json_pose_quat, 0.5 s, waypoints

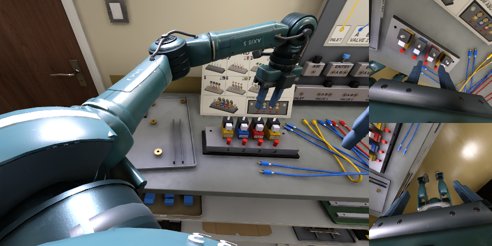R 349 -51 1206, 0 0 -100, 0 -100 0, 110. L 570 181 1081, 1 0 -100, 87 -49 1, 40. Base. Head 46 40. Camera 89 61 1354, 54 55 -64, 72 -70 0
{"right": {"position": [0.349, -0.051, 1.206], "rotation": [0.002, -1.000, 0.000, 0.000], "gripper": 0.110}, "left": {"position": [0.570, 0.181, 1.081], "rotation": [0.001, 0.863, 0.505, 0.006], "gripper": 0.040}, "base": [0.000, 0.000, 0.000], "head": [0.799, 0.696]}

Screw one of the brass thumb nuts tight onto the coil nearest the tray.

{"left": {"position": [0.473, 0.247, 1.049], "rotation": [-0.001, 0.672, 0.740, 0.001]}, "head": [0.797, 0.696]}
